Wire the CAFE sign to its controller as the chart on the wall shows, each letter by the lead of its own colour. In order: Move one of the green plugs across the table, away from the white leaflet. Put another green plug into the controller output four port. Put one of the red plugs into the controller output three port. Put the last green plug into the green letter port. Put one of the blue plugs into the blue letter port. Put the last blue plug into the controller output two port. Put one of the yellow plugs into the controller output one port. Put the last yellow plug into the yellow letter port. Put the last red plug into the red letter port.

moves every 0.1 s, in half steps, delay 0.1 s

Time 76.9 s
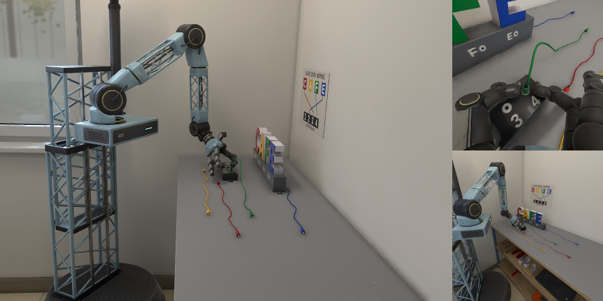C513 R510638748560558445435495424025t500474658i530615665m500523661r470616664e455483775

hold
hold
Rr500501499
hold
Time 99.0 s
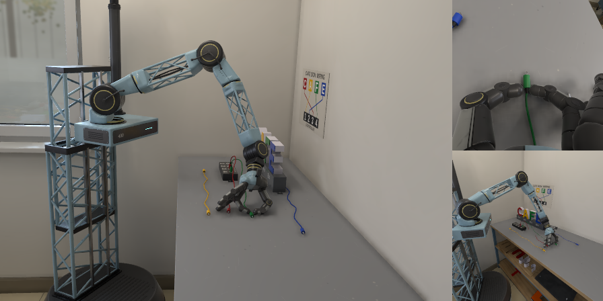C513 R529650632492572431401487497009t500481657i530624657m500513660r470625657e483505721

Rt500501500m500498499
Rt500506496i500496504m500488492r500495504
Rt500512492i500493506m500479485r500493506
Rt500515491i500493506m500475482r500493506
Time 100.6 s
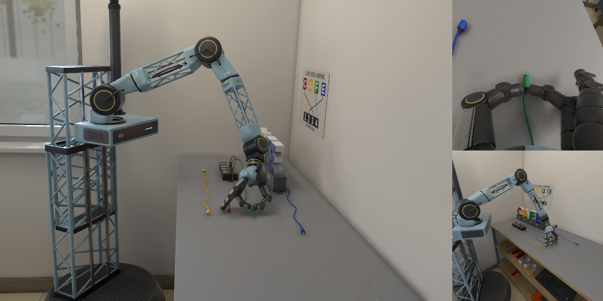C513 R529644634493572431401486496006t500482659i530597675m500510660r470603673e480498724

R503460572499476502500i500497501r500498501e471456567
R502462581498470503500i500499500e468458579
R504468589498466503500e466464587
R503472591498464503500m500487492e463468588
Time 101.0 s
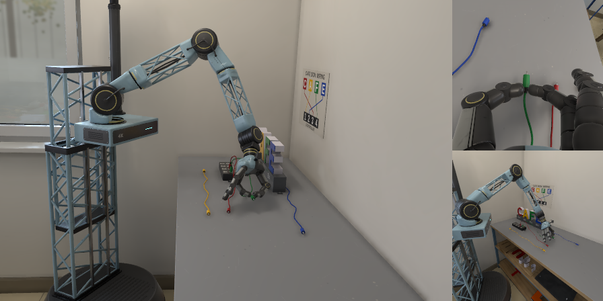C513 R530635649505571430404485478006t500482659i530594677m500511661r470600675e474489739

R502478593498464503500t500511493m500484490e462474589
R502480593498464503500t500510494i500499500m500486492r500499500e461482595
R504484594498464503500t500511493m500484491e457490601
R504486594496464502500r500499500e455498604
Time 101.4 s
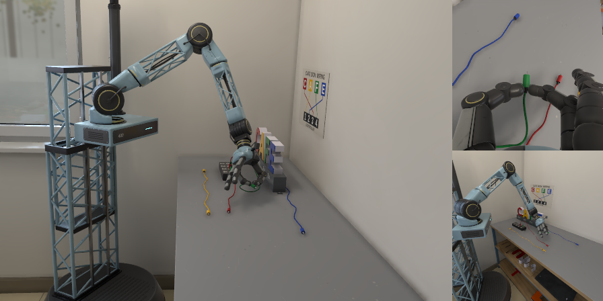C513 R531631668522571433413482454006t500482659i530594677m500511661r470599675e465485758

R502488593496464502500t500509494m500487493r500497501
R502492588496464502500
R501494583496466502500m500487492r500497501e462492554
R504496578497470501500t500510494m500486492r500497501e476470502
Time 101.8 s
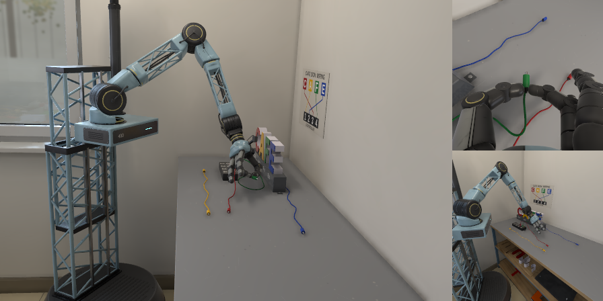C513 R532629685535570438426480435006t500482659i530594677m500511661r470597676e458486774

R506496579497468501500i500501500m500485491r500498501
R505498585497464501500t500512492m500482489
R504500596497462501500t500514491m500480487
R507502593497464501500t500515490m500478485
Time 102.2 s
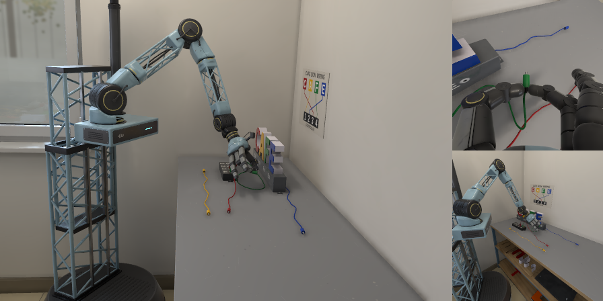C513 R533628705550569447447477419006t500482658i530595676m500511661r470594677e452478773

R508506591499464502500t500517489m500475483
R507508593499462502500m500474482r500501500
R507510593497462501500t500517488
R507514593497462501500e501500498
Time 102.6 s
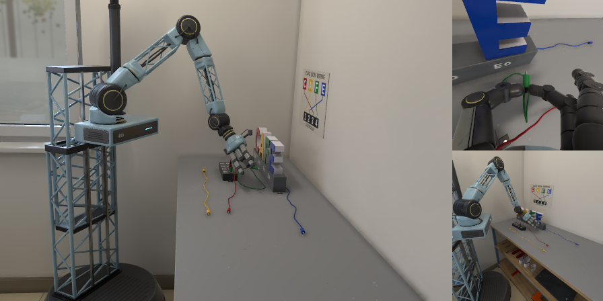C513 R535629725561568461470474408005t500482659i530595676m500511661r470595677e451475772

R508520591498464499500e505508503
R509524585498466499500
R512526573498472499500
R514526562500478500500
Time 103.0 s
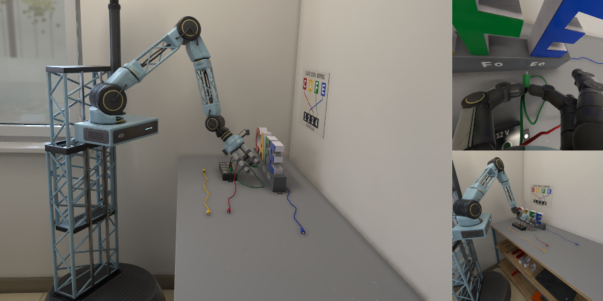C513 R537634744569568475493472404006t500482659i530595676m500511661r470595677e452478774

R513526543500488500500
R513524524500494500500
R510516511t500518489
R503508502t500514492i500497501m500478487r500499500
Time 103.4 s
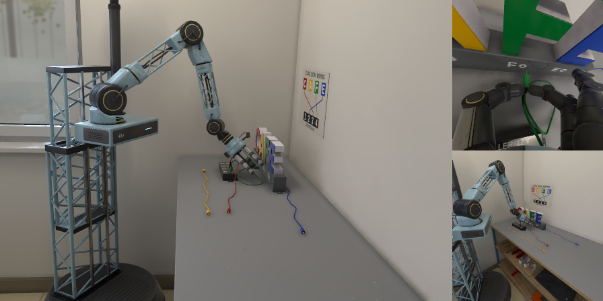C513 R540639752571567480501471404006t500482659i530595677m500511661r470595677e454482775

Rt500511494i500496502m500484490r500497501
Rt500509495i500497501m500486492r500498500
Ri500500499
Ri500502499r500501499
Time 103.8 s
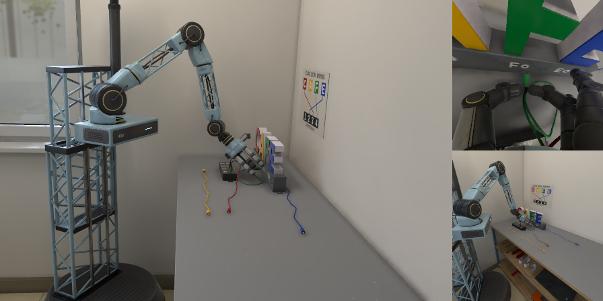C513 R540639752571568481501471404005t500482659i530591677m500510661r470592677e455483775

hold
hold
R504504500
R511508502
R513508501
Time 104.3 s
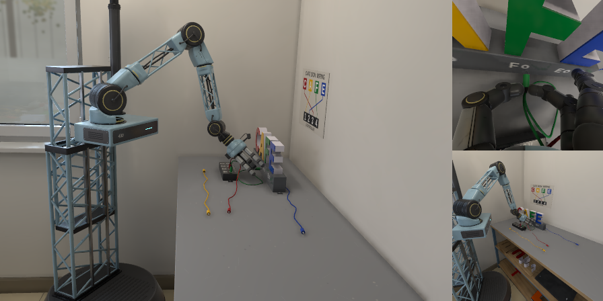C513 R541640752571568481501471404005t500482659i530594677m500510661r470593676e455484775

R512506503
R509502501
R507500500
R507500500
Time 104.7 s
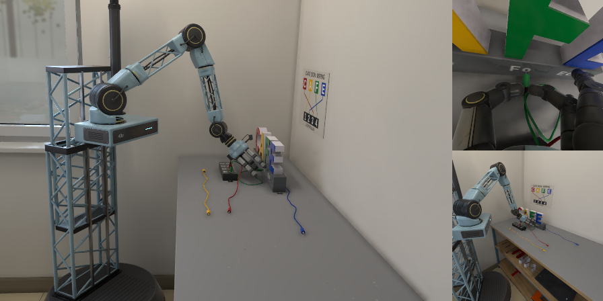C513 R543641753571568481501471404005t500482659i530594677m500510661r470593676e456485775

R507500500
R508500498
R509498496t500511494i500501500m500485491r500501500
R511498497t500512493m500482489
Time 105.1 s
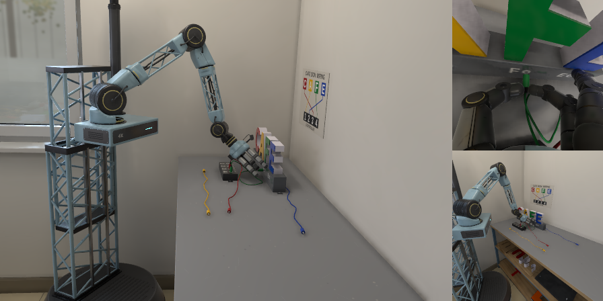C513 R544641752571568481501471404005t500482659i530594677m500511661r470594676e457485775

R513498498t500514492m500479487
R514500499t500515491m500477485
R516500500t500517490m500475483
R517500499t500518488m500473480
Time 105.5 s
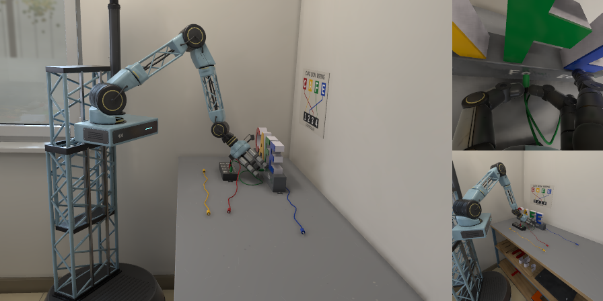C513 R545641753571568481501471404006t500482659i530595677m500511661r470595676e457485775

R519498500
R517500499
Rt500518489
hold
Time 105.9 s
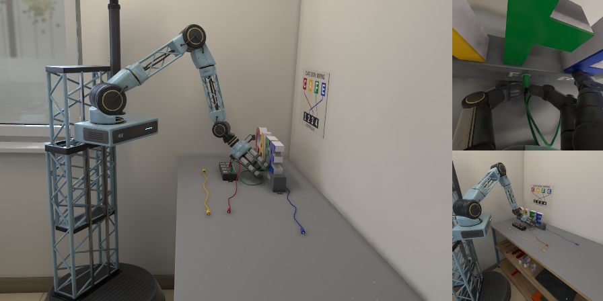C513 R546641753571568481502471404006t500482659i530595677m500511661r470595676e457486775

hold
R505500499
R499500497t500514492m500478486
R499500497t500505497m500492496
Rt500499500m500501500
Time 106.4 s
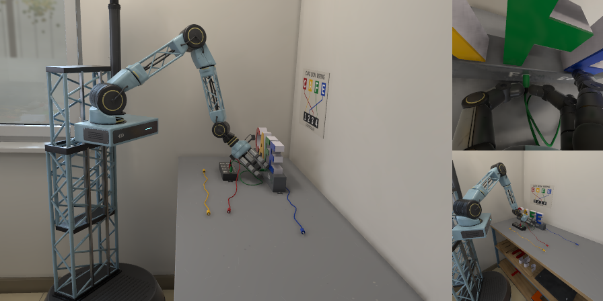C513 R546641752571568481501471404005t500482659i530595677m500511662r470595676e457485775

hold
Rt500499500
Rt500498500m500502500
Rt500496500m500504500
Rt500493500i500510495m500508500r500510495
